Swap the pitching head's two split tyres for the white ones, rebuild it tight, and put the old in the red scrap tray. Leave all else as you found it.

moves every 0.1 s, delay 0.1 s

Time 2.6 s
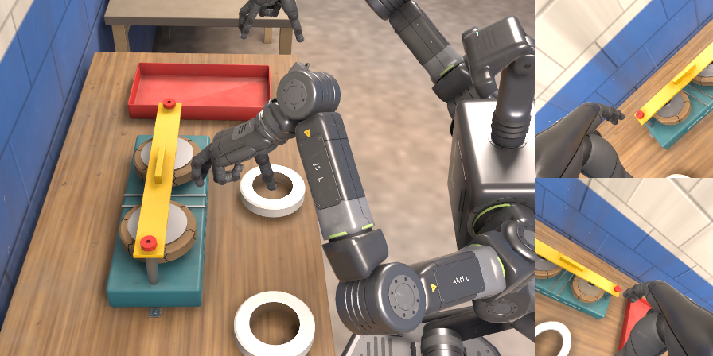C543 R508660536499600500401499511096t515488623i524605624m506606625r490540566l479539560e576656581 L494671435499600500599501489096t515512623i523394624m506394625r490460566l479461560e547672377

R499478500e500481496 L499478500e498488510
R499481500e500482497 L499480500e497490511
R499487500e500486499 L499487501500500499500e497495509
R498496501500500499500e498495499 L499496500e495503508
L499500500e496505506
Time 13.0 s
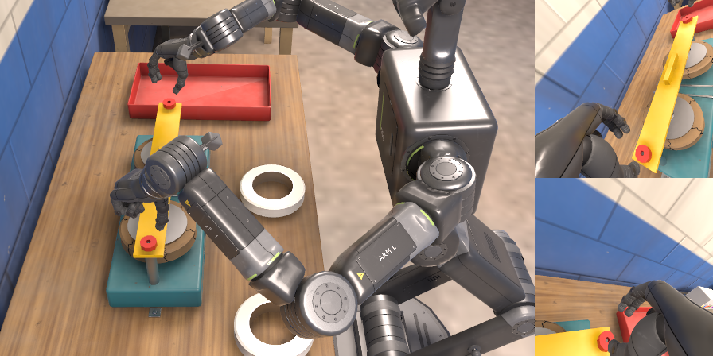C543 R448706552483598502420485558043t515518624i524575625m506576625r490541566l478539559e518676604 L453705440500600500577500436042t515482624i524425625m507424625r490460566l479461560e528695387

R499512501497516486500 L498518499500510500500
R499511500497514487500e488496480 L499513500500507500500
R500507501498509492500e493494487 L500507500500504500500
R500501501
R501499501500501500500
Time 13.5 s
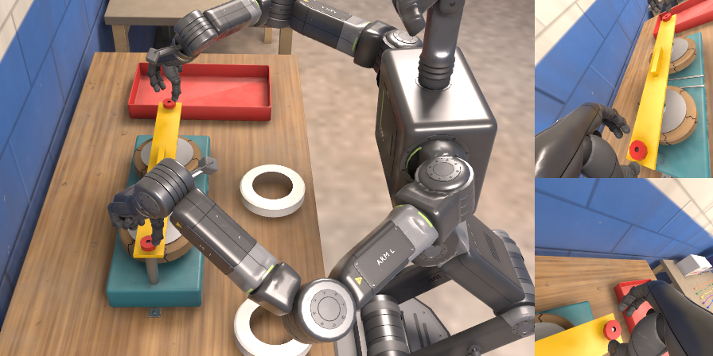C543 R448711552500600500431500572043t515518624i524575625m506576625r490541566l478539559e513674596 L452711439500600500569500428042t515482624i524425625m507424625r490460566l479461560e528697388

L501499501
hold
R501504501 L500504501
R503514503 L501513501499501501500
R504521504500501500500 L502520502
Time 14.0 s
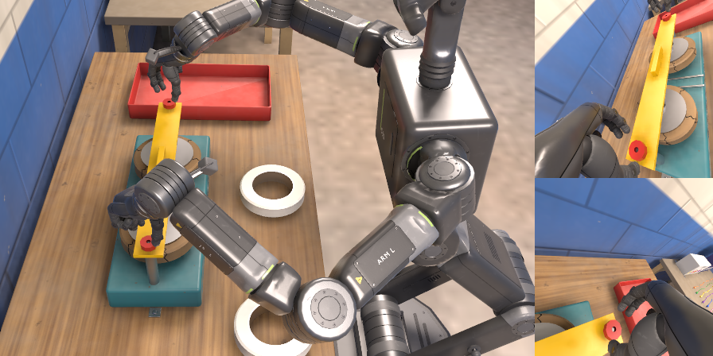C543 R448713552500600500431500572043t515518624i524575625m506576625r490541566l478539559e513676597 L452713440500600500569500427042t515482624i524425625m507424625r490460566l479461560e529698388

R503522503 L502520502
R501516501t500505500i500496500m500495500 L501515501t500495500i500504500m500505500
hold
Ri500496500m500495500 Li500504500m500505500
Rt500503500i500496500m500495500 L501499501t500497500i500504500m500505500
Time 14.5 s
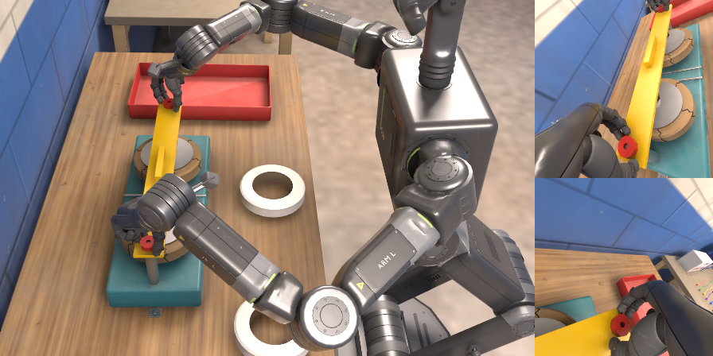C543 R449720553500600500432500573034t515522624i524572625m506571625r490541566l478539559e513679598 L452720440499600499568500427033t515478624i524429625m507429625r490460566l479461560e530701387

Rt500503500i500496500m500499500 Lt500497500i500504500m500505500
Rt500503500i500496500 Lt500497500i500504500m500505500
Rt500503500i500496500 Lt500496500i500504500m500505500
Rt500498500i500496500 Lt500501500i500504500m500501500
R501499500500488500500t499500500i500499500m500499499 L501500500500488500500i500505500
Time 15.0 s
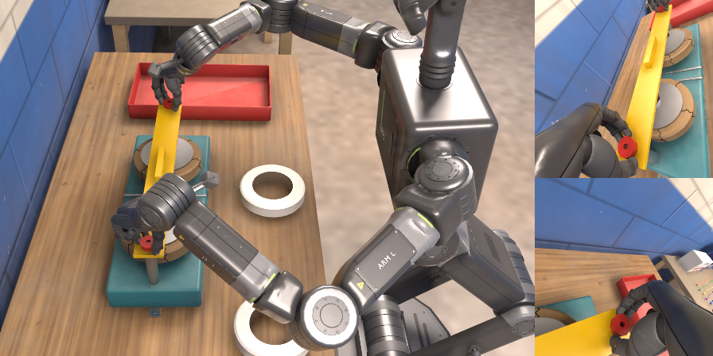C543 R449720553500600500432500573029t515524624i524567625m506571626r490541566l478539559e513679598 L452720440499600499568500427026t515476624i524434625m507435626r490460566l479461560e530701387

R501500500500467500500t501514497i499494499m500493498r500500499l501500499e517500526 L501500500500467500500t500492498i500503499m499504498r500500499
R502500501500449500500t502527492i498488496m500487495r500500497l501500497 L502500500500449500500t502477494i499507498m499511496r500500497l500500498
R502500501500441500500t503531488i498485494m500486494 L502499500500441500500t505465487i497513495m499516493
R501500501500441500500t502532486i498482493m499487494r500500497l500500497 L501499500500440500500t506465486i497516494m499518492r500500497l500500497
R501499501499443500500t502531487r500500497e523507525 L500499501500443501500i497517494m499519492r500500497
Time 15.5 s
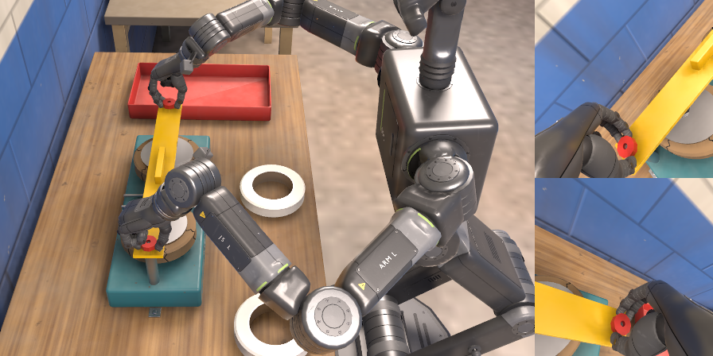C543 R449720553501600501400501505022t516529623i523566625m506566624r490541563l479540556e524681612 L453720440500600500600500494022t514473624i524435625m506436625r490460563l479461557e529701388

R501499501499446500500m500487495l500500498 L500499501500445501500r500500497l501499498
R501499500499448501500r500500497l501501498 L500499501500447500500t505466486m500517492r500500497l501499498
R500499500500451501500t502525491i498485495m500490496l500500498 L500499501500451500500t504472490i498514495m500514494l500500498e475490531
R500499500500466501500t501510498i499494499m499496499r499500500l500500501 L500499501499467500500t501489497i499505498m500505498r500500501l500501500e483485520
Rt501500500i500501500m499500500r500500502 L500499501499485500500t501500500i500499500m499500500l500501502
